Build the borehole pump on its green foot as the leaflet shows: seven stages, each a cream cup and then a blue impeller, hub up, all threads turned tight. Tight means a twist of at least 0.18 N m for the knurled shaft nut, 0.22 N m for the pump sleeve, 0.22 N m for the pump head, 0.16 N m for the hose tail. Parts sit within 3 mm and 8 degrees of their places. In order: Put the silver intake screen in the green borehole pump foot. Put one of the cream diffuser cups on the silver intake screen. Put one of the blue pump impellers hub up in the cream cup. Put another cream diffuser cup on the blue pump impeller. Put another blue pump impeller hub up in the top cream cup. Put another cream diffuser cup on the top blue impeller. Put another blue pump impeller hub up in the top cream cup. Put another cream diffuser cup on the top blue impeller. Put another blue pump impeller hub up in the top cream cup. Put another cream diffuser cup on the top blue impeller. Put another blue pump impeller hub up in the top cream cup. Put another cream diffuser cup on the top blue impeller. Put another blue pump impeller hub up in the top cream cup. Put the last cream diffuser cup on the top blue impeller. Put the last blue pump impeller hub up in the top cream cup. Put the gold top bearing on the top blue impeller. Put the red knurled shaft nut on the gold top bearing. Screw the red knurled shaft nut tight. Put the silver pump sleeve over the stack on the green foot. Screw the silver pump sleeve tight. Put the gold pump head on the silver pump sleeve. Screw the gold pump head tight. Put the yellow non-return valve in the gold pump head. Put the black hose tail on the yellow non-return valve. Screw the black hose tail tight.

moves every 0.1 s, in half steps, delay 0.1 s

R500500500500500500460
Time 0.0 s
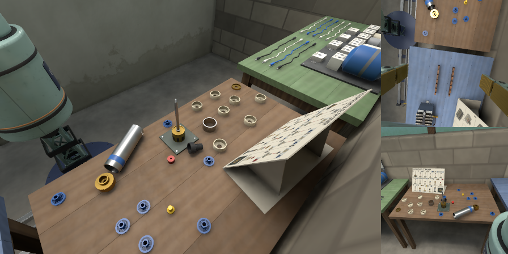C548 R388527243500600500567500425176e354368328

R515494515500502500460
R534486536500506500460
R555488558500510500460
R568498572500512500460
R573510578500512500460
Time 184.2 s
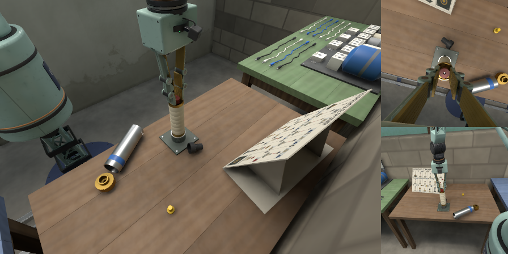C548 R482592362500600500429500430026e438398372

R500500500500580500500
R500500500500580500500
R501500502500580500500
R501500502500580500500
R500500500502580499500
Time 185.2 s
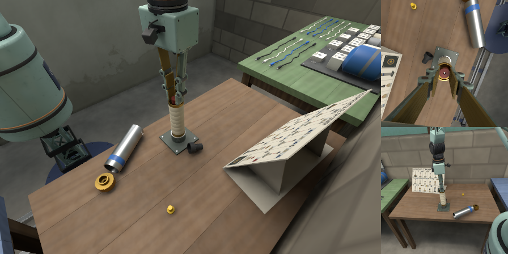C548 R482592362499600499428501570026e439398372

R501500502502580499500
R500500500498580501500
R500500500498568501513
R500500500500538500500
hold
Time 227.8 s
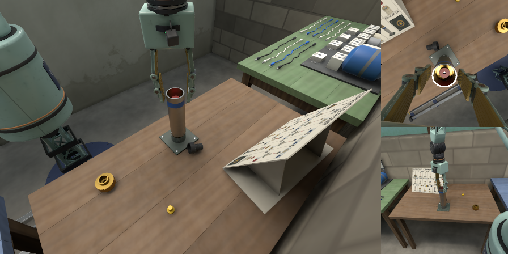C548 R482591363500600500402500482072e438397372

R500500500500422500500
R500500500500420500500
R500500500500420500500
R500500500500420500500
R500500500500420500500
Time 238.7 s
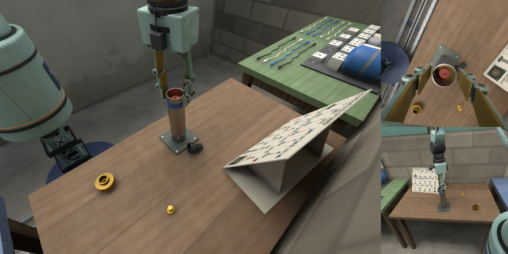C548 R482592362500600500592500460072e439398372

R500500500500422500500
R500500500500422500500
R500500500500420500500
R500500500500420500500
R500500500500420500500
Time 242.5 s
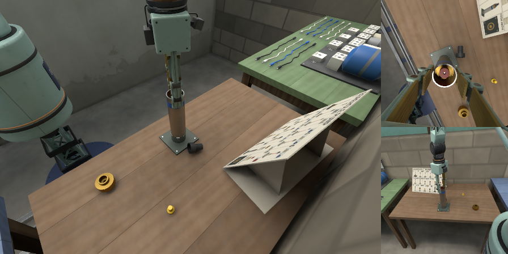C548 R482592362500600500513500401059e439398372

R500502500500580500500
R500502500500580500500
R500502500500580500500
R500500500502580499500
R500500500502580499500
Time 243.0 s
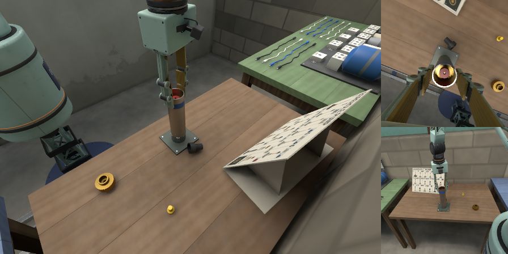C548 R482592362500600499440500420059e439398372

R500500500502578499500
R500500500502580499500
R500500500500580500500
R500500500500580500500
R500500500500580500500
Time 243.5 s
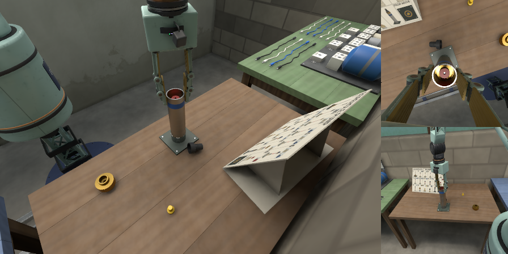C548 R482592362500600500401500485059e439398372

R500500500500580500500
R500500500500580500500
R500500500500580500500
R500500500500580500500
R500500500500580500500
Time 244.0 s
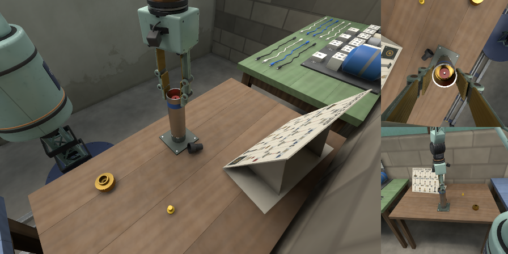C548 R482592362500600500419500558059e439398372

R500500500500580500500
R500500500499580498500
R500500500499580498500
R500500500500570500513
R500500500500538500500
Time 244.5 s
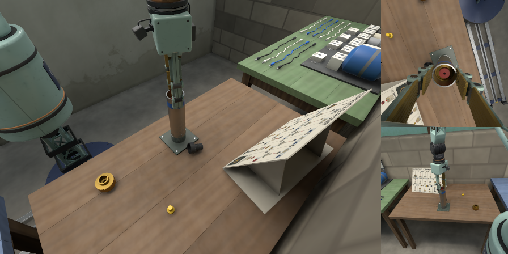C548 R482592362500600500483500598059e439398371

R500500500500510500500
hold
hold
hold
R500500500500466500500
R500500500500432500500
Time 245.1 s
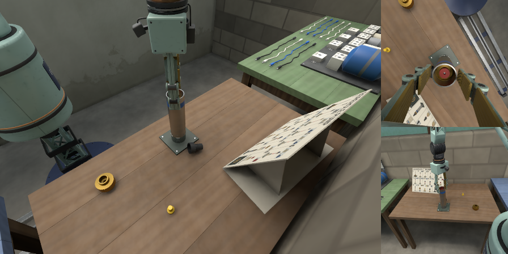C548 R482592362500600500496500600072e439398371

R500500500500422500500
R500500500500422500500
R500502500500422500500
R500500500500422500500
R500500500500420500500
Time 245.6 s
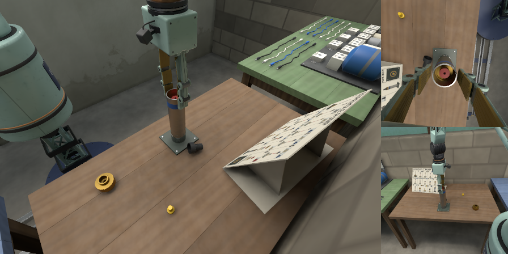C548 R482592362500600500435500576072e439398371

R500500500500422500500
R500500500500422500500
R500500500500422500500
R500500500500422500500
R500500500500422500500
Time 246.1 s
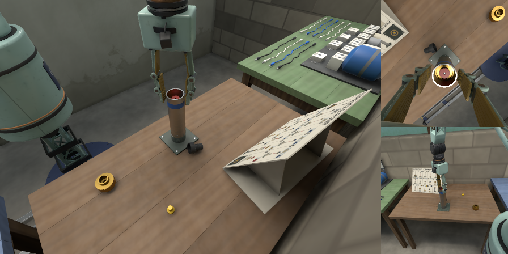C548 R482592362500600500400500510072e439398372

R500500500500422500500
R500500500500422500500
R500500500500422500500
R500500500500422500500
R500500500500422500500
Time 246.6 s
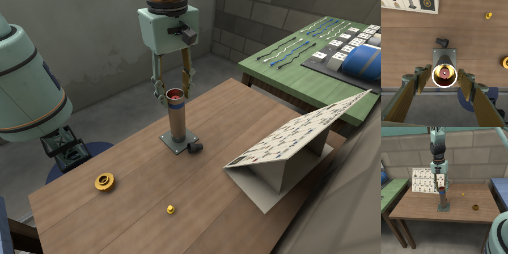C548 R482592362500600500426500433072e439398371

R500500500500428500500
R500500500500456500500
R500500500500486500500
hold
R500500500500502500478
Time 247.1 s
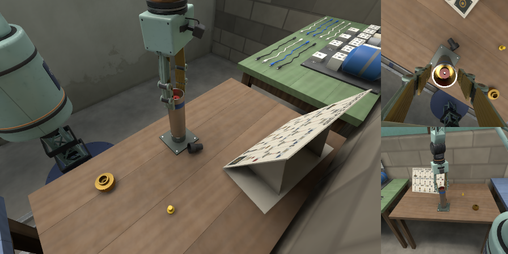C548 R482592362500600500461500408072e439398371

hold
hold
hold
hold
hold
R500500500500534500500
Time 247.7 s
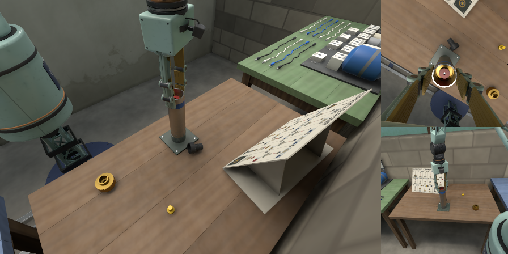C548 R482592362500600500460500408058e439398371

R500500500500566500500
R500500500500578500500
R500500500500580500500
R500500500500580500500
R500502500500580500500
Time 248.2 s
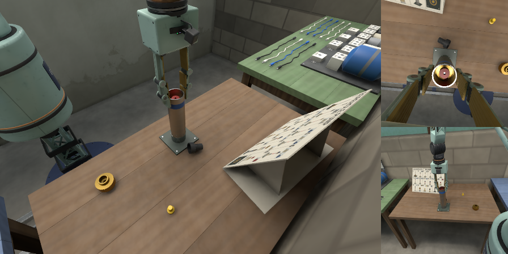C548 R482592362500600500418500443058e439398372

R500502500500580500500
R500502500500578500500
R500502500500568500500
R500502500502558499500
R500500500502550499500
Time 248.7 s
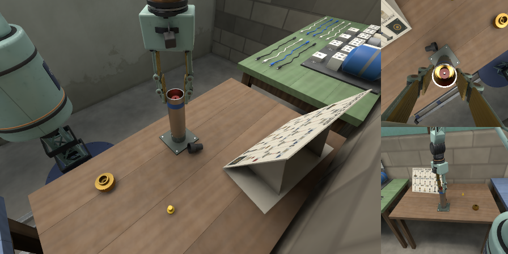C548 R482592362500600500401500516058e439398371

R500500500500544500500
R501500502500544500500
R501500502500544500500
R500502500500542500500
R499502498499542498500
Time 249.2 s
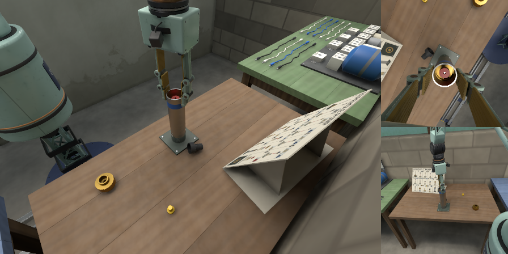C548 R482592363499600500414499550059e439398372

R500502500500542500500
R500500500500540500500
R500500500500526500500
R500500500501510502500
R500500500
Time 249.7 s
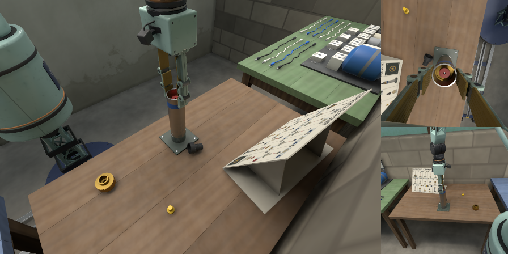C548 R482592362500600500434500576059e439398372

hold
R500500500500502500513
hold
hold
hold
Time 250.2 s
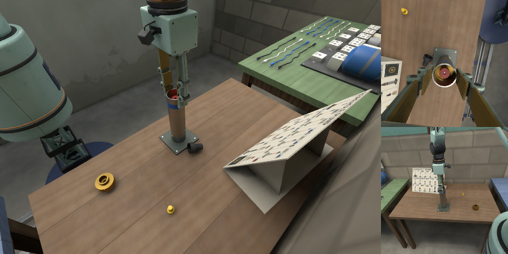C548 R482592363500600500435500576066e439398372

hold
hold
R500466500
R496432497500498500508
R480418484500490500500
R464434468500482500500
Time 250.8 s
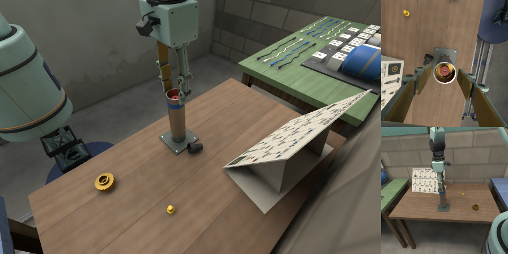C548 R482585362500600500435500576074e434393373

R441470448501474502500
R423502435501468502500
R419528428499464503500
R418538431499464503500
R423544435499464503500
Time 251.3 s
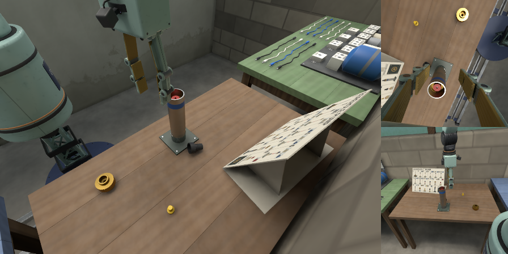C548 R466579348501600501418501557080e422386363

R425550434497464502500
R426558438497466502500
R428562441497466502500
R431568442497464504500
R433570446499464503500
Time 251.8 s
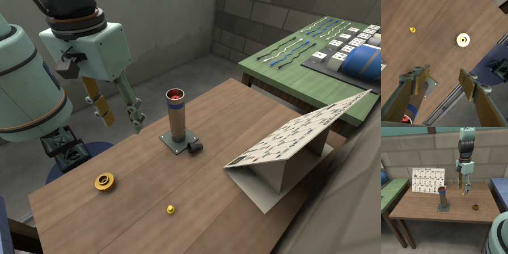C548 R443595329501600501403501523080e424396338

R439576447498462501500
R442578450500464500500
R447582454500464500500
R454584455498466501500
R465582467497470502500
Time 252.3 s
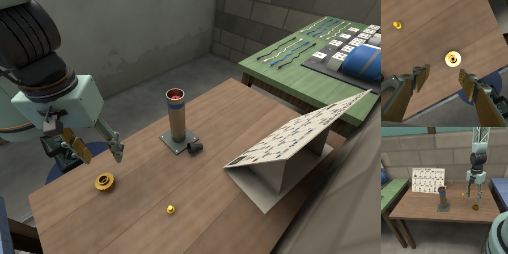C548 R428615317501600501400501492080e427412317

R477572479496474500500
R488542491496486500500
R497514499
R501500502498500501500
hold
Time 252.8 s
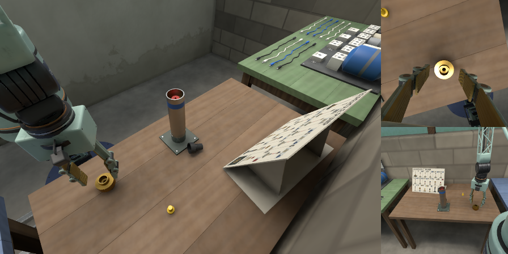C548 R423629312500600500403500474080e431427304

hold
R501526502
R501552502
R503558501
R500542500
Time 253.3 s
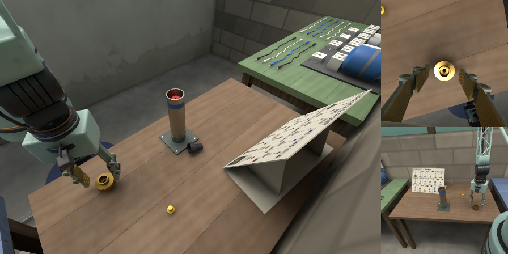C548 R423635312500600501403500474080e434433302

R500522500
R500508500
hold
R500500500500500500469
hold
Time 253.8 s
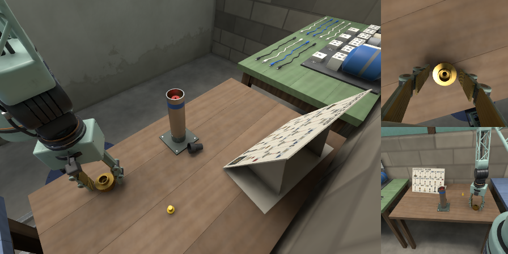C548 R423641312500600500403500474080e437439300

hold
hold
hold
hold
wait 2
R501466502500494500500
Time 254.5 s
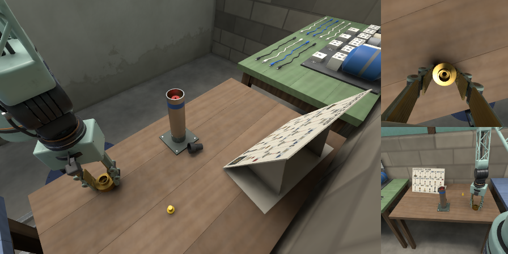C548 R423641312500600500403500474058e436439300

R506432506500488500500
R516408516500480500500
R532402524500474500500
R539404533501470502500
R545408539500470500500
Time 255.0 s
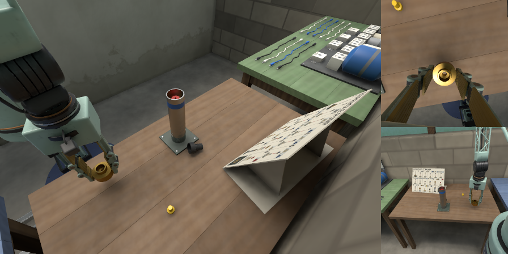C548 R427623315500600500408500460058e431421311

R551414542500470500500
R554416543500470500500
R555420545500470500500
R557424548500470500500
R562428555502472499500
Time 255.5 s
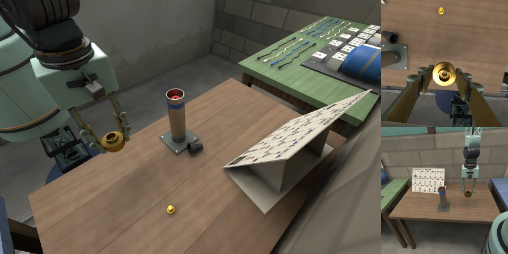C548 R440600327500600500423499436058e425398336

R565430555502472499500
R568436556502470499500
R570440560502470499500
R575448561503470496500
R579460564503470496500
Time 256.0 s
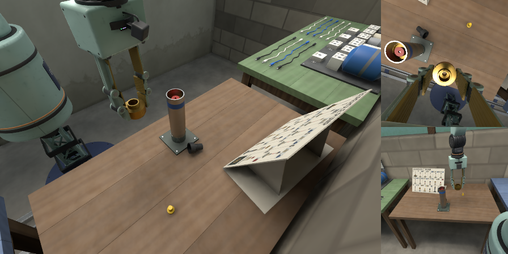C548 R457581342499600499444498417058e421386358

R581478567503470498500
R581496567503472498500
R573512560503474496500
R557520548503478496500
R533516527504488495500
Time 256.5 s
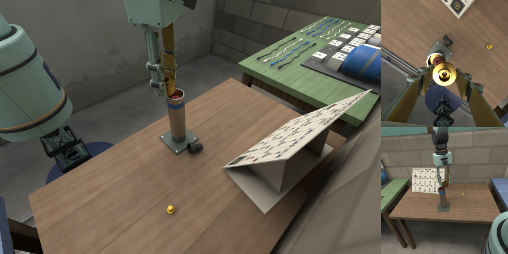C548 R478577359498600498469498405058e427387372

hold
hold
hold
hold
hold
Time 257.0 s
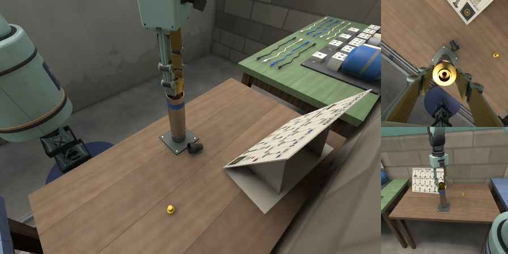C548 R482579363500600500474500404058e430389373

R500506500
R500514500
R502518499
R500516500
R500510500
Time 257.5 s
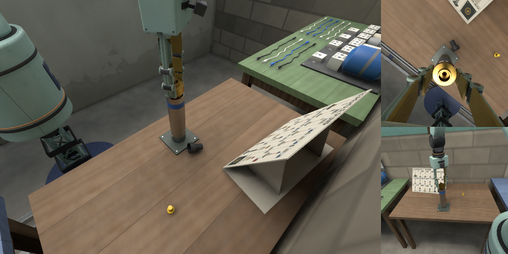C548 R482582362500600500474500404058e432392373

hold
hold
R500500500500534500500
R500500500500568500500
R500500500500578500500
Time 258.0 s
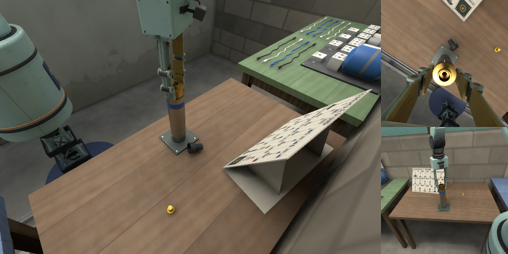C548 R482583362500600500450500413058e432392373

R500500500500578500500
R500500500500580500500
R500500500500578500500
R500500500500578500500
R500500500500578500500
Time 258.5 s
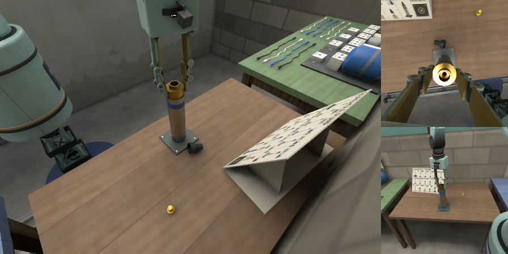C548 R482583362500600500404500471058e433392373

R500500500500580500500
R500500500500580500500
R500500500500578500500
R500500500500578500500
R500500500500580500500
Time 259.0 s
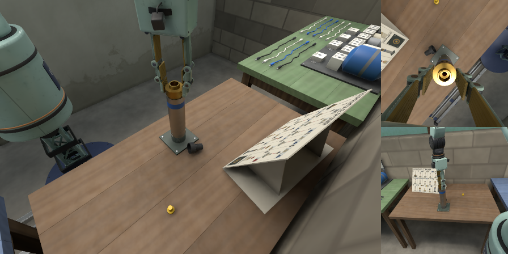C548 R482583362500600500411500545058e433392373

R500500500500580500500
R500500500500578500500
R500500500500578500500
R500500500500578500500
R500500500500580500500
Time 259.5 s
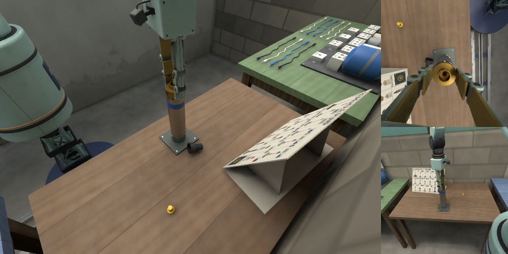C548 R482583362500600500467500594058e433392373

R500502500500572500513
R500502500500542500500
hold
hold
hold
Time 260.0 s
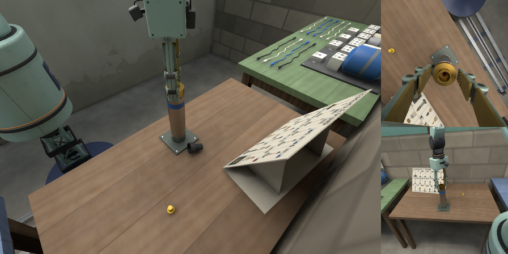C548 R482584362500600500501500600071e433392373

hold
R500500500500464500500
R500500500500430500500
R500500500500418500500
R500500500500420500500
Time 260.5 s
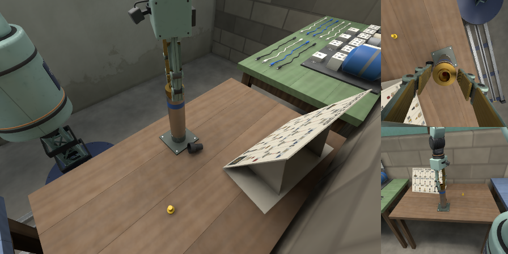C548 R482584362500600500467500594071e433392373

R500500500500420500500
R500500500500420500500
R500500500500420500500
R500500500500420500500
R500500500500420500500
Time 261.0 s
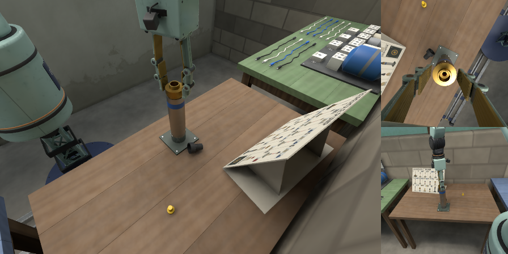C548 R482584362500600500407500537071e433392373

R500500500500420500500
R500500500500420500500
R500500500500420500500
R500500500500420500500
R500500500500420500500
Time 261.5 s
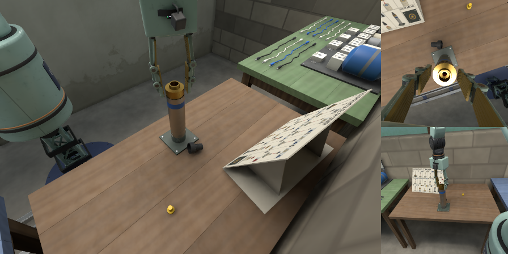C548 R482584362500600500408500461071e433392373

R500500500500420500500
R500500500500420500500
R500500500500420500500
R500500500498420501500
R500500500498420501500
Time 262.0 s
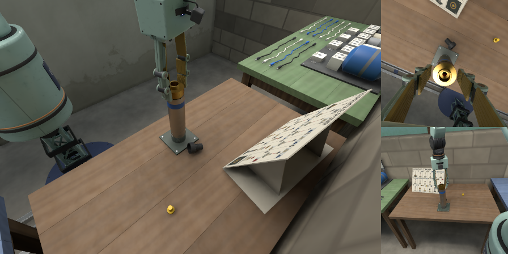C548 R482584362500600500454500411071e433392373

R500500500500420500500
R500500500500420500500
R500500500500420500500
R500500500500420500500
R500500500500420500500
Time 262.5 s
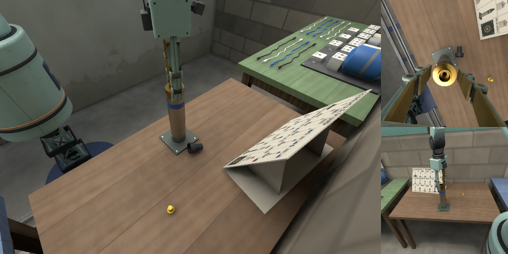C548 R482584362500600500537500407071e433392373

R500500500500420500500
R500500500500420500500
R500500500500420500500
R500500500500420500500
R500500500500418500500
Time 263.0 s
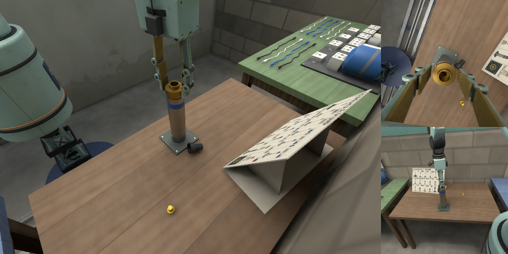C548 R482584363500600500588500453071e433392373

R500500500500420500500
R500500500500420500500
R500500500500420500500
R500500500500420500500
R500500500499420498500
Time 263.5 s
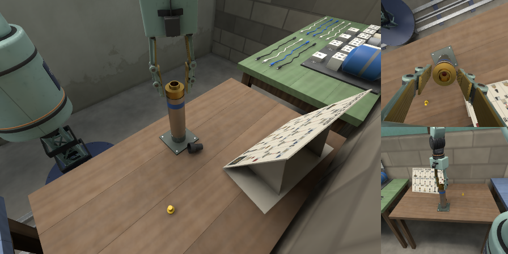C548 R482584363500600500593500536071e433392373

R500500500499420498500
R500500500500420500500
R500500500500420500500
R500500500500430500500
R500500500500460500500
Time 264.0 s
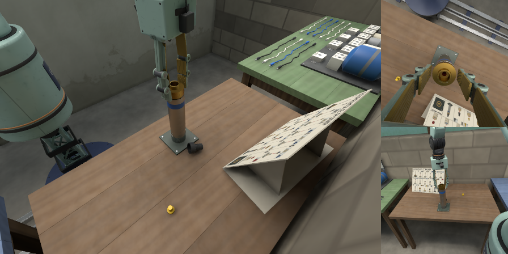C548 R482584363500600500544500590071e433392373

R500500500
hold
R500500500500502500478
R500500500
hold
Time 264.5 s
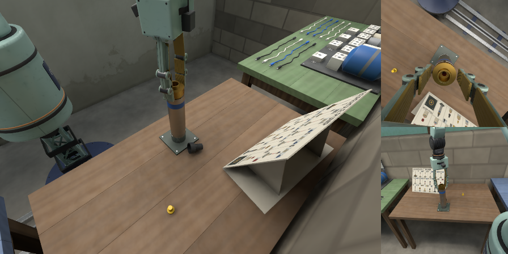C548 R482584362500600500539500592071e433392373

hold
hold
hold
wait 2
R500500500500534500500
R500500500500568500500
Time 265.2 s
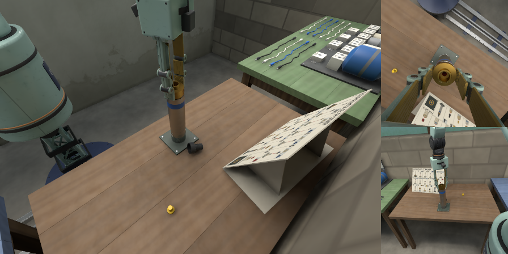C548 R482584362500600500549500587058e433392373

R500500500500582500500
R500500500500582500500
R500500500500580500500
R500500500500580500500
R500500500500580500500
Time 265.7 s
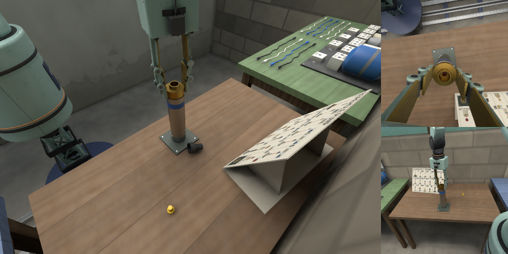C548 R482584362500600500594500535058e433392373

R500500500500580500500
R500500500500580500500
R500500500500580500500
R500500500500580500500
R500500500500580500500
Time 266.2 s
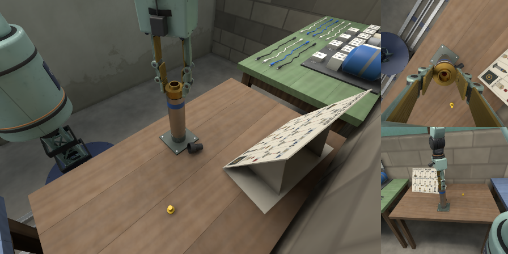C548 R482584362500600500588500453058e433392373

R500500500500580500500
R500500500500580500500
R500500500500580500500
R500500500500582500500
R500500500500582500500
